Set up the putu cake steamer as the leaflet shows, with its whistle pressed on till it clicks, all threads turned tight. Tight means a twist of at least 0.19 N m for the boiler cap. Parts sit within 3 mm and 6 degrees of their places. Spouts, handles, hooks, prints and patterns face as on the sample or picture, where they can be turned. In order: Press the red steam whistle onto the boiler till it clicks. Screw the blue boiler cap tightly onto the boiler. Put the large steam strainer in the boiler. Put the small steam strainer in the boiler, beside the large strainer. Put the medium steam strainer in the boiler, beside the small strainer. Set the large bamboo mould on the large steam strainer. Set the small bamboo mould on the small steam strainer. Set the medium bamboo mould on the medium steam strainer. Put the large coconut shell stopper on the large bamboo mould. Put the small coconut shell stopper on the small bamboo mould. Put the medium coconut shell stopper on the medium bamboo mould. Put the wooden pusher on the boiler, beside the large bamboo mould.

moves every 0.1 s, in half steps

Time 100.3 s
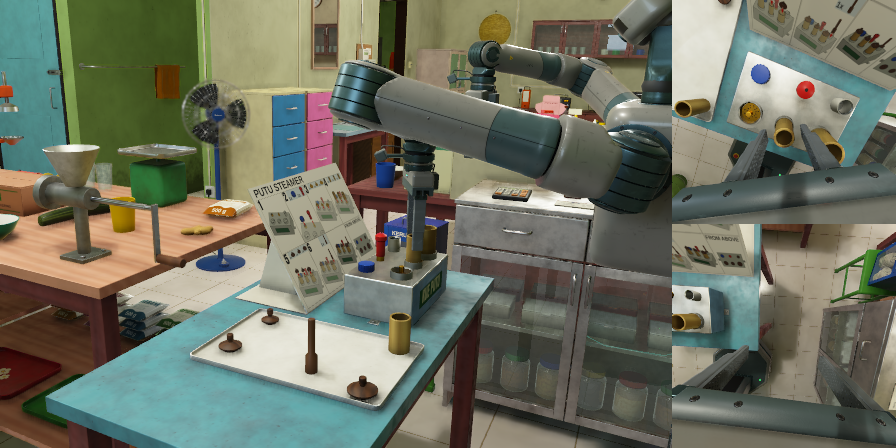C516 R599562663500600500553500585128e680509684 L546602577500600500494500600060e512514502

L499438486500502500500e507462479
L493418462500504500500
L486430430500508500500
L478464400500512500500
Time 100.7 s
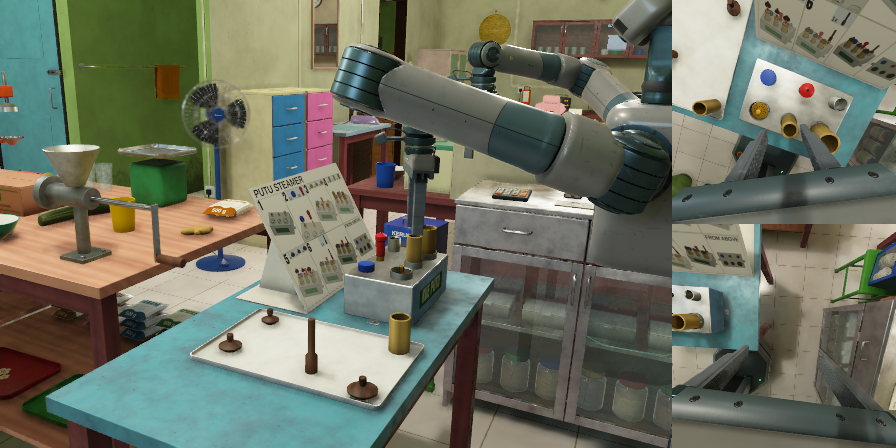C516 R599562663500600500553500585128e680509684 L546592575500600500496500600060e513507496

L473504381500514500500
L471532375500516500500e485530377
L473548374499518498500e490540376
L474556376499518498500e495546377
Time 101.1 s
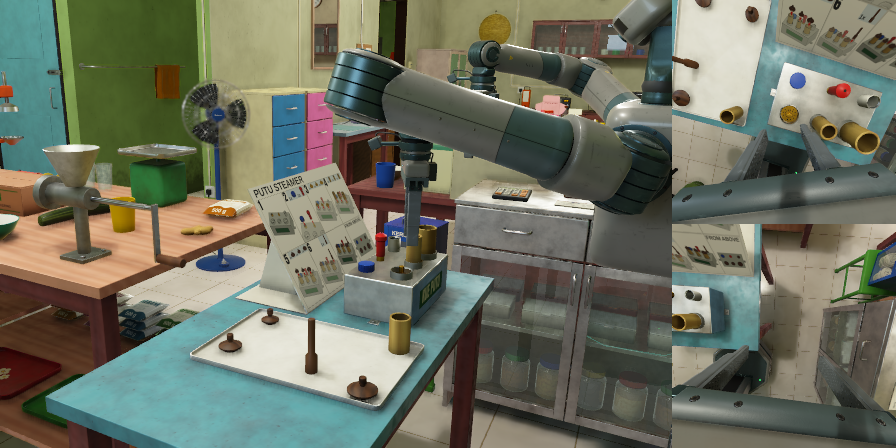C516 R599562663500600500553500585128e680509684 L541594554500600500505500600060e511511475

L475560377500518500500e501552375
L475562377498516501500e507554375
L475564377498516501500e515554376
L475568380498514501500
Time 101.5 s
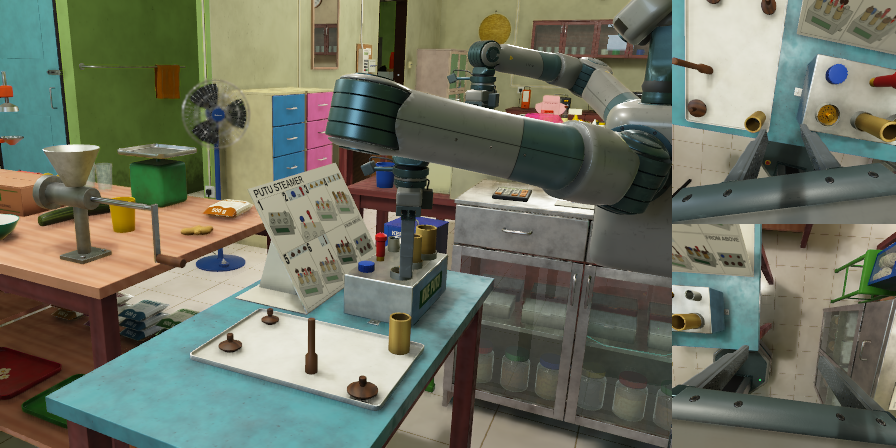C516 R599562663500600500553500585128e680509684 L537603536500600500514500599060e512519454

L478566393500512500500
L484564418500510500500
L491550446
L496530472498504501500
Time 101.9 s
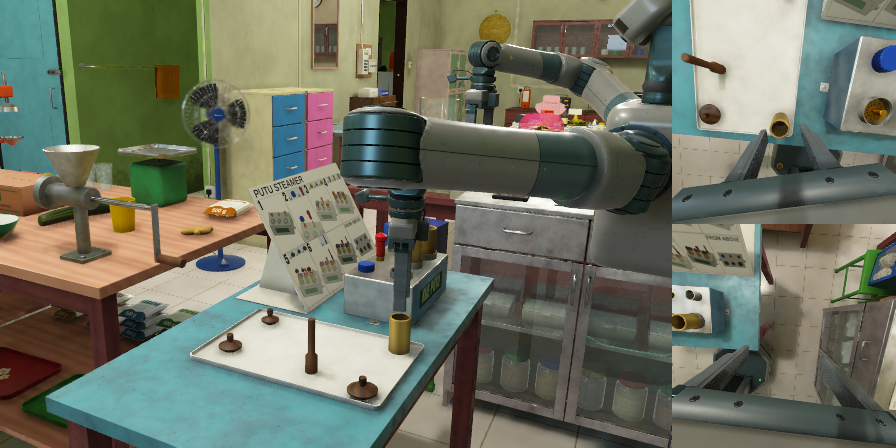C516 R599562663500600500553500585128e680509684 L533615519500600501521499598060e516528438

hold
hold
L502500499
hold
hold
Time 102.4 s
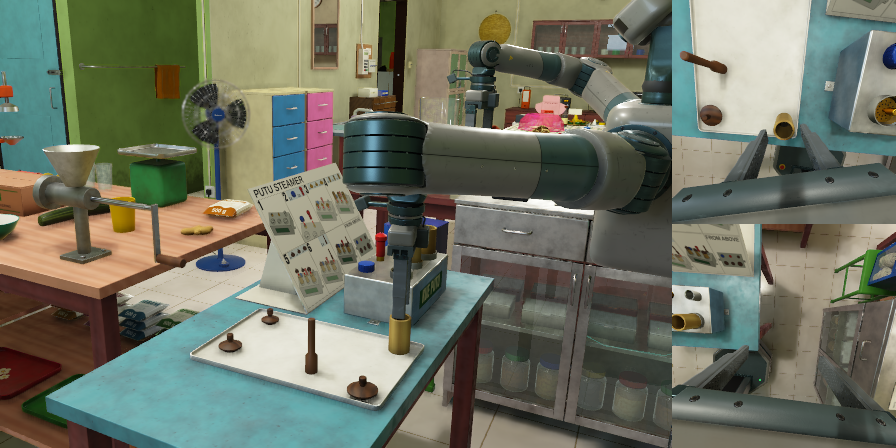C516 R599562663500600500553500585128e680509684 L533617518500600500522500598060e516529437

hold
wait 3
L503518500
L503536500
L503548500
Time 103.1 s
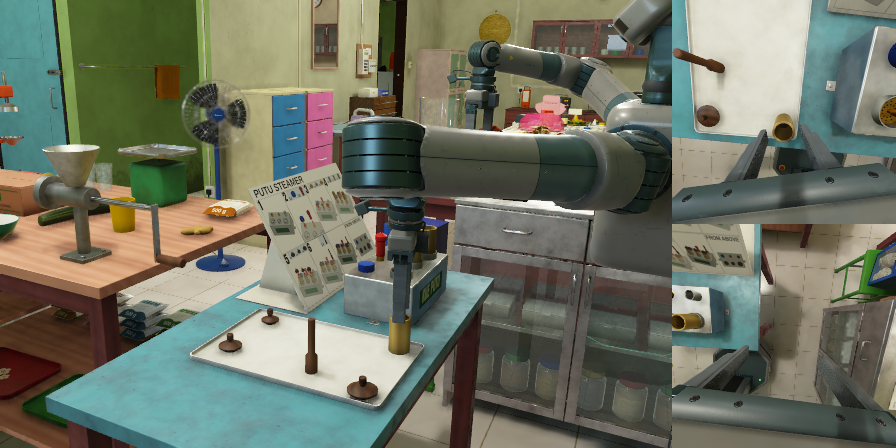C516 R599562663500600500553500585128e680509684 L533620518500600500522500598060e516530438

L502548499e493520511
L502532499500500500500
hold
L502504499
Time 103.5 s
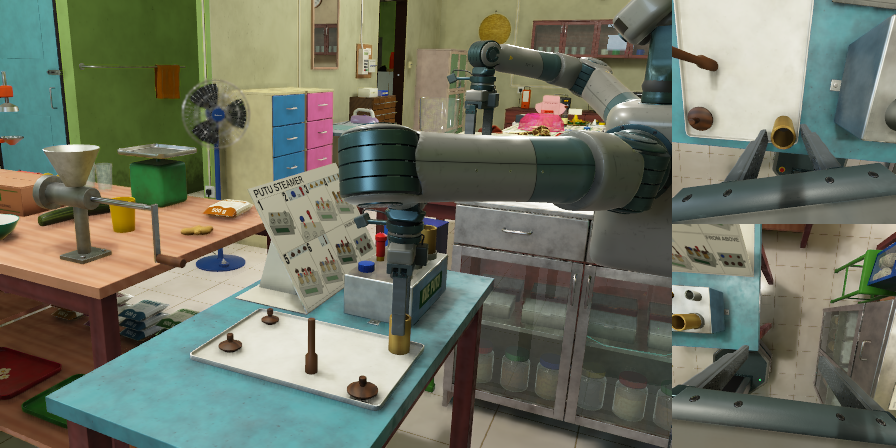C516 R599562663500600500553500585128e680509684 L533626518500600500522500598060e515533439

hold
hold
L502500499500500500475
hold
hold
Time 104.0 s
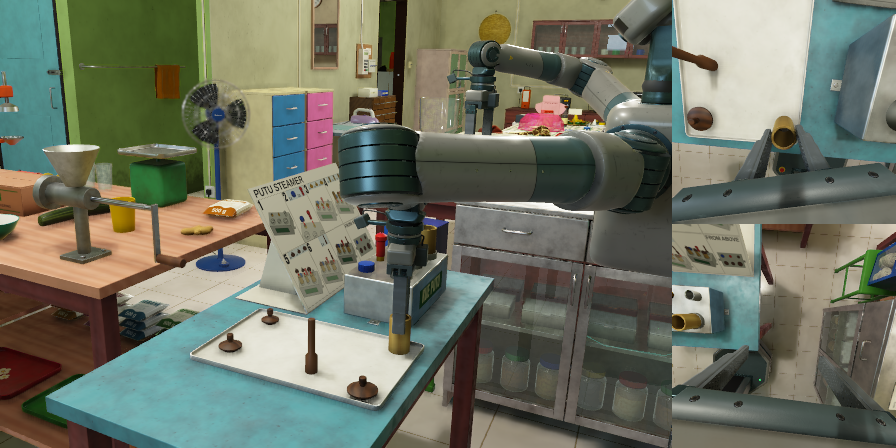C516 R599562663500600500553500585128e680509684 L533626518500600500522500598043e515533439

L502498499
L502496499
L502480499
L501460502
L503432513
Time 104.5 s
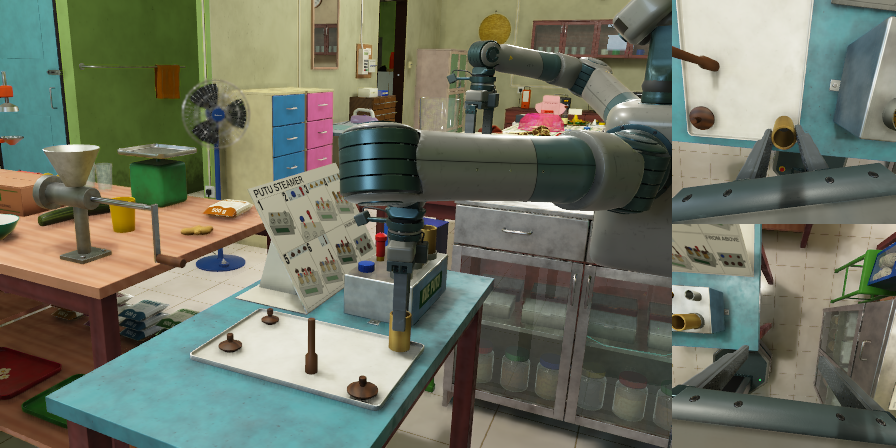C516 R599562663500600500553500585128e680509684 L533624518500600500522500598041e515532439

L505412526
L507400548e491440547
L509398569e486432569
L510404588e483432592
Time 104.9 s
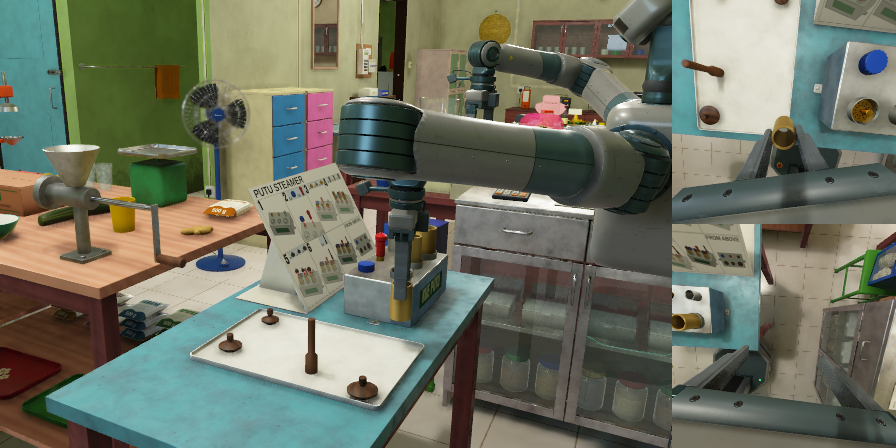C516 R599562663500600500553500585128e680509684 L534608525500600500522500598041e514523444

L513414601e483438605
L515424610e486444615
L516434615e491450621
L517446616e494460622
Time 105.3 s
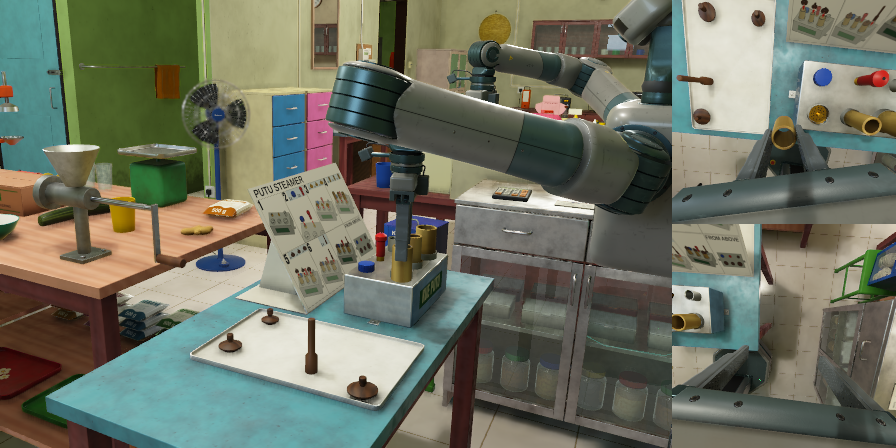C516 R599562663500600500553500585128e680509684 L536595542500600499522501598041e512513462

L516462615e497470619
L513490591
L509514564
L506520533
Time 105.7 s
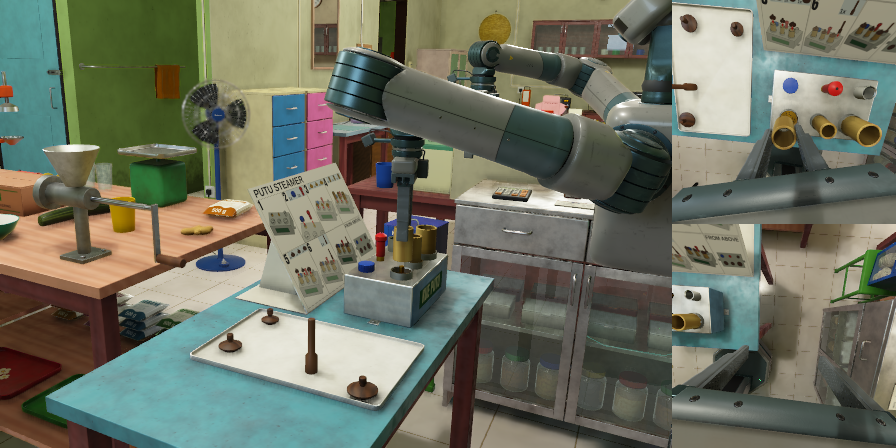C516 R599562663500600500553500585128e680509684 L538592559500600499522501598041e511510480

hold
hold
hold
hold
hold
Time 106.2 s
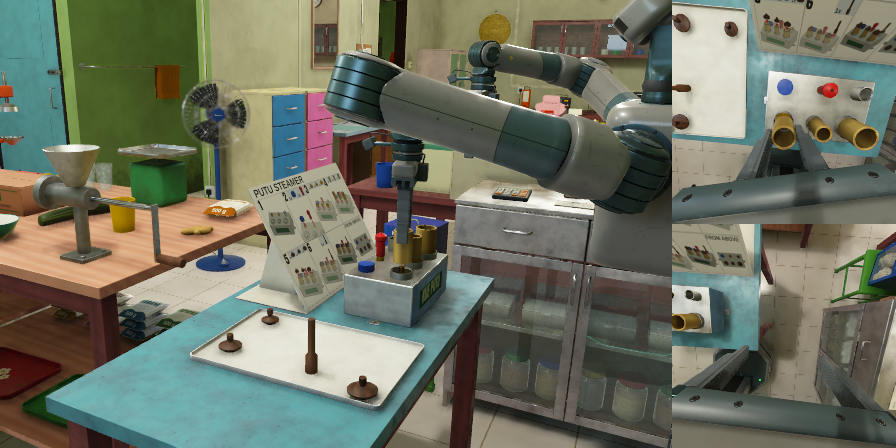C516 R599562663500600500553500585128e680509684 L538594560500600500522500598041e511511482

hold
hold
L501498494
hold
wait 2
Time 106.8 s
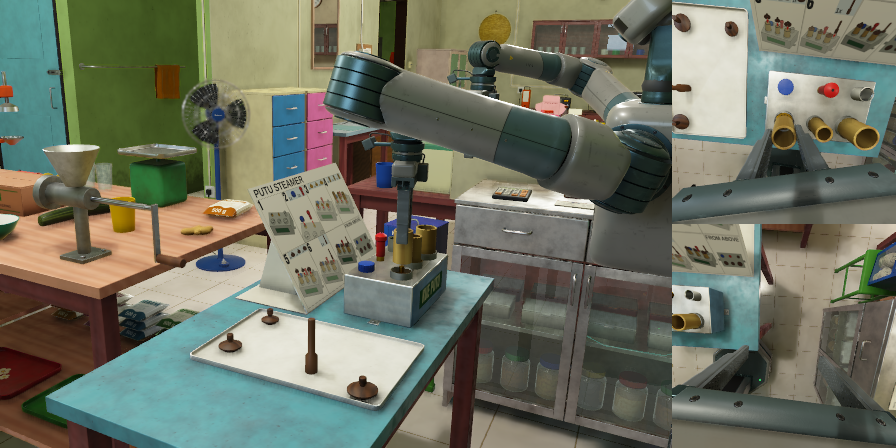C516 R599562663500600500553500585128e680509684 L538594560500600500522500598041e511511481

hold
L502504499
L500512500
L500518500
L499522498
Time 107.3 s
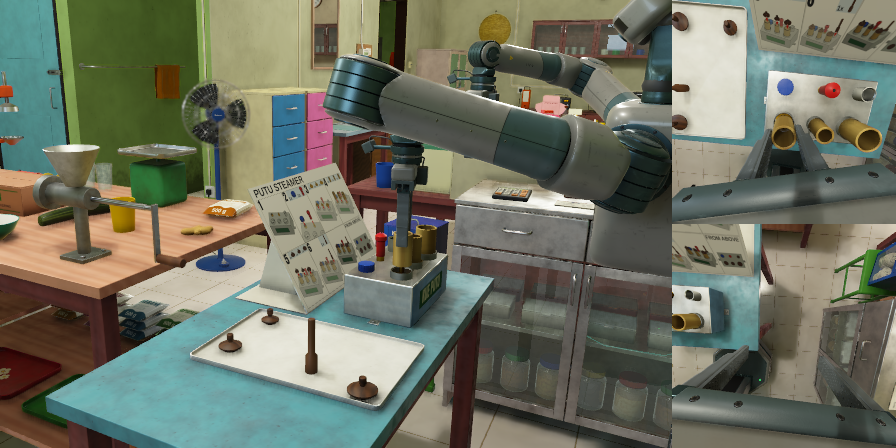C516 R599562663500600500553500585128e680509684 L538596560500600500522500598041e510512482

L500524497
L502526496
L502526496
L500524497
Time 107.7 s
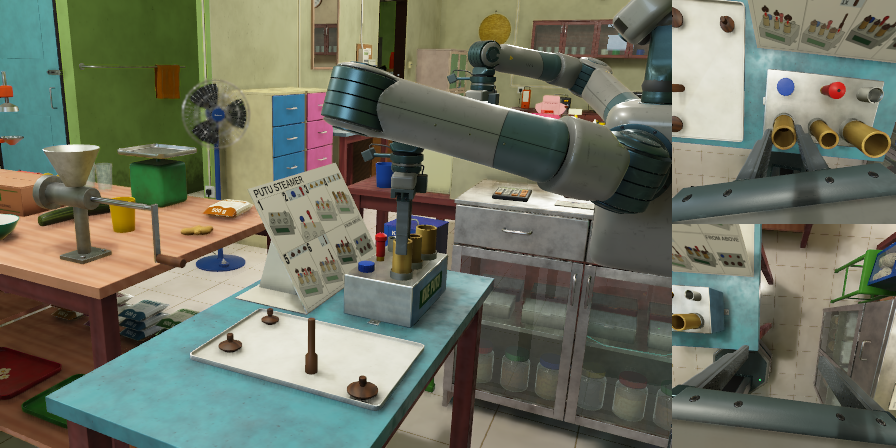C516 R599562663500600500553500585128e680509684 L538600560500600500522500598041e510514482

hold
hold
hold
hold
L502500499500500500515
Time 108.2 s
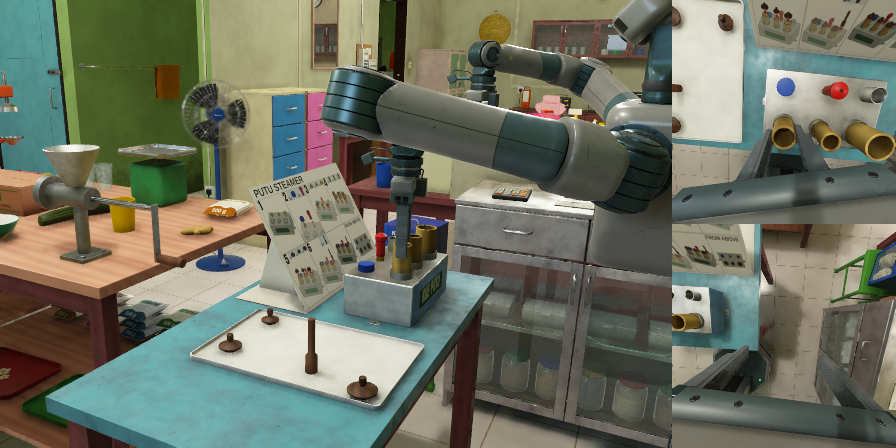C516 R599562663500600500553500585128e680509684 L538602560500600500522500598041e509516482

hold
hold
hold
L500494497
L500472497
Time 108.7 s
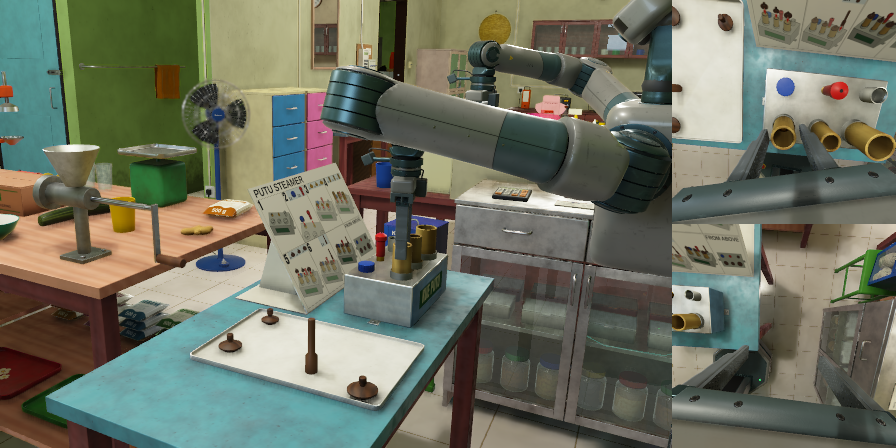C516 R599562663500600500553500585128e680509684 L538602560500600499522501598056e509516483

L499448493e507470487
L494428469e512460463
L484424441e512462427
L476450407e510486396
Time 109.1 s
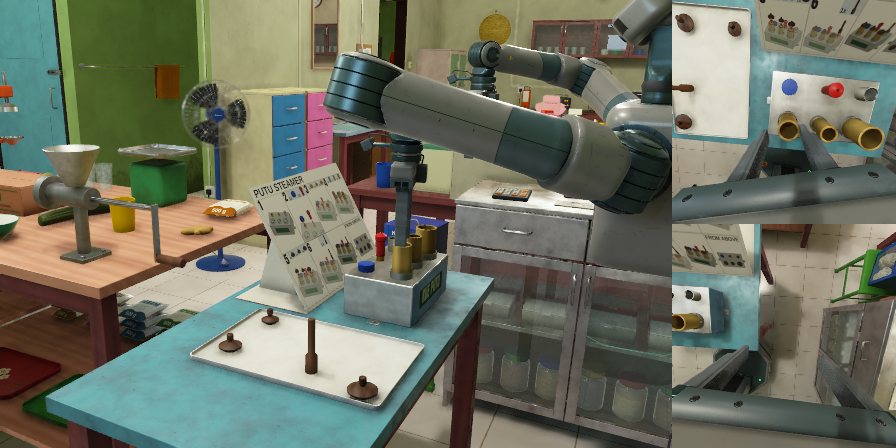C516 R599562663500600500553500585128e680509684 L537594558500600500522500598056e511510477

L467486383e509512371
L465520370e511534362
L463538369e516546361
L465550370e523552363
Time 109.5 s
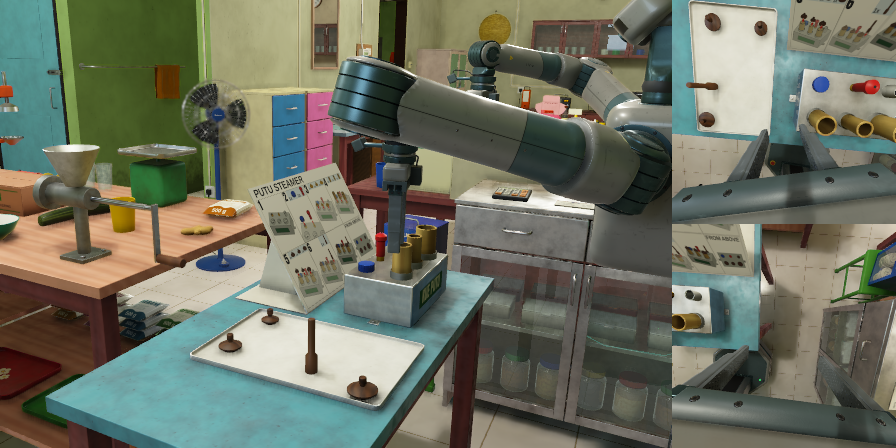C516 R599562663500600500553500585128e680509684 L531593537500600500522500598056e513514455

L464556373e529558365
L464560373e539556371
L466560375
L466560375
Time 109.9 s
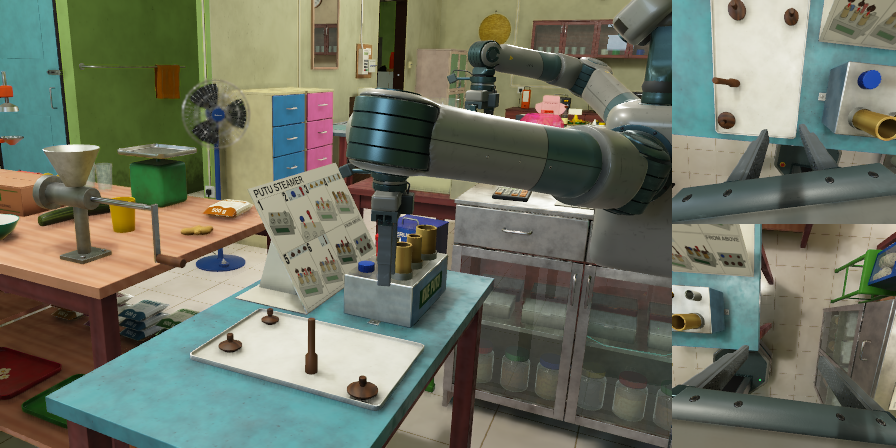C516 R599562663500600500553500585128e680509684 L525603517500600500522500598056e519523432

L466562375
L467562373
L466562375
L467562376
